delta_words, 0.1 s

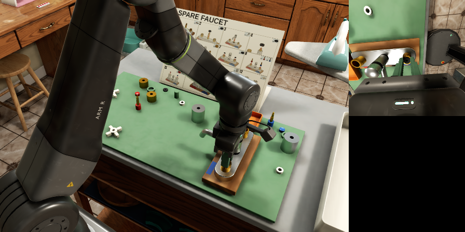R 142 622 527, 0 100 0, -48 0 -88, 18. Base. Camera 715, 0 66 75, 100 0 0

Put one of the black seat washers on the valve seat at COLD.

R right 0 open 15 B500500500
